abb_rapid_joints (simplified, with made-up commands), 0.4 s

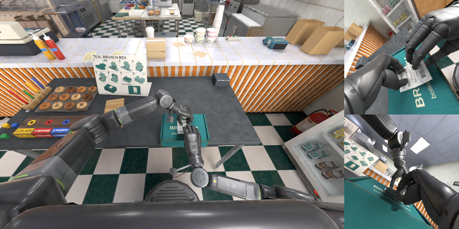R joints 10 35 -72 118 -78 -69 97, 373 -77 130, 85 8 -52, 52 3 86, 21, tips 15 27 125, 21 63 125, 4 63 126, -12 64 121, -27 66 110. L joints 59 15 -73 82 76 -57 -27, 443 -83 106, 1 -3 -100, -10 99 -4, 20, tips 16 -29 125, 21 -65 125, 4 -64 125, -12 -65 122, -27 -67 109. Torso joints 371. Base. Head -1 51. Camera 67 -2 657, 62 -1 -78, -2 -100 0
T_ROB_R: MoveAbsJ [9.7,35.5,-72.3,117.9,-78.3,-69.2,96.8], v10, fine, tool0;
T_ROB_R: g_MoveTo 20.8;
T_ROB_R: Set_thumb [14.6,27.5,125.0];
T_ROB_R: Set_index [21.0,63.1,125.3];
T_ROB_R: Set_middle [4.2,63.5,125.6];
T_ROB_R: Set_ring [-12.5,63.9,121.4];
T_ROB_R: Set_little [-27.5,65.7,109.5];
T_ROB_L: MoveAbsJ [59.5,15.0,-73.5,82.2,76.0,-57.0,-26.9], v10, fine, tool0;
T_ROB_L: g_MoveTo 20.1;
T_ROB_L: Set_thumb [15.7,-29.2,124.8];
T_ROB_L: Set_index [21.1,-64.5,125.4];
T_ROB_L: Set_middle [4.4,-64.0,125.0];
T_ROB_L: Set_ring [-12.1,-64.8,121.9];
T_ROB_L: Set_little [-27.3,-67.1,109.3];
Set_torso [371.0];
Set_base [0.0,0.0,0.0];
Set_head [-1.2,51.2];

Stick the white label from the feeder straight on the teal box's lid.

T_ROB_R: MoveAbsJ [8.9,35.5,-72.7,118.3,-79.2,-69.7,96.8], v20, fine, tool0;
T_ROB_R: g_MoveTo 21.7;
T_ROB_R: Set_thumb [14.9,26.5,125.2];
T_ROB_R: Set_index [21.0,63.5,125.4];
T_ROB_R: Set_middle [4.2,63.4,125.7];
T_ROB_R: Set_ring [-12.4,64.0,121.3];
T_ROB_R: Set_little [-27.5,65.3,109.5];
T_ROB_L: MoveAbsJ [59.0,14.7,-73.6,81.5,76.0,-56.7,-27.6], v20, fine, tool0;
T_ROB_L: g_MoveTo 19.8;
T_ROB_L: Set_thumb [15.1,-29.8,123.9];
T_ROB_L: Set_index [21.0,-63.8,125.5];
T_ROB_L: Set_middle [4.4,-64.1,125.5];
T_ROB_L: Set_little [-27.3,-66.9,109.3];
Set_base [0.1,0.1,0.0];
Set_head [-1.1,51.2];
